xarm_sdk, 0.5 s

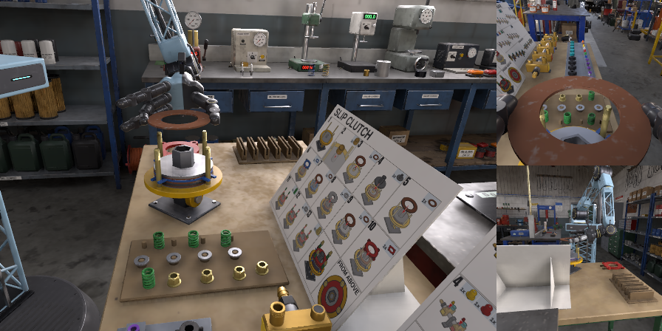R 629 134 1069, 39 -89 -21, -92 -40 -1, 134, tips 0 -79 176, 30 126 156, 0 78 177, -30 126 155. Base. Camera 991 -570 1308, -24 88 -41, 96 28 4
arm.set_servo_cartesian([629.1, 134.4, 1068.9, -177.7, -77.6, -68.7])
arm.set_gripper_position(747)
arm.move_thumb(0.0, -78.8, 176.2)
arm.move_index(30.3, 126.2, 155.5)
arm.move_middle(0.0, 78.4, 177.3)
arm.move_ring(-30.3, 126.4, 155.3)
base.move(0.0, 0.0, 0.0)

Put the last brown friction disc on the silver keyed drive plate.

arm.set_servo_cartesian([629.3, 133.7, 1057.7, -178.6, -77.9, -68.1])
arm.set_gripper_position(664)
arm.move_thumb(0.0, -71.2, 177.8)
arm.move_index(30.3, 127.7, 153.9)
arm.move_middle(0.0, 67.6, 179.0)
arm.move_ring(-30.3, 125.9, 155.7)
